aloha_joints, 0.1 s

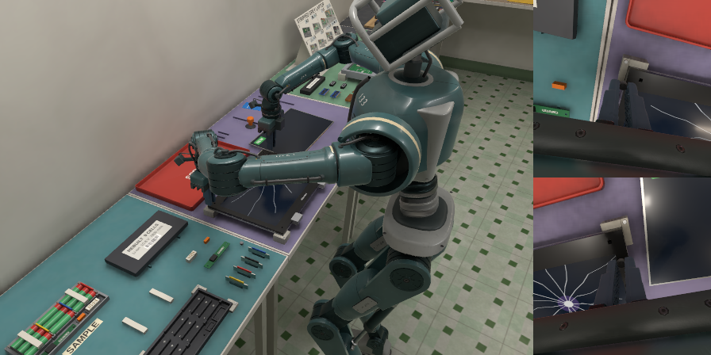R joints 86 43 -106 95 -95 72 -122, 475 -210 70, 0 0 -100, -8 -100 0, 9. L joints 85 28 -105 79 88 -72 48, 524 144 69, 0 0 -100, -8 -100 0, 9. Torso joints 405. Base. Camera -59 1031 937, 33 -73 -60, -92 -40 -1
[1.484, 0.489, -1.825, 1.385, 1.544, -1.265, 0.835, 0.08, 1.502, 0.748, -1.854, 1.660, -1.659, 1.249, -2.128, 0.08, 0.405, 0.000, 0.000, 0.000]

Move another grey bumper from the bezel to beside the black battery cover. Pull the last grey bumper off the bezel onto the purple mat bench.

[1.469, 0.587, -1.821, 1.406, 1.533, -1.254, 0.761, 0.00, 1.507, 0.879, -1.876, 1.839, -1.712, 1.245, -2.072, 0.00, 0.405, 0.000, 0.000, 0.000]
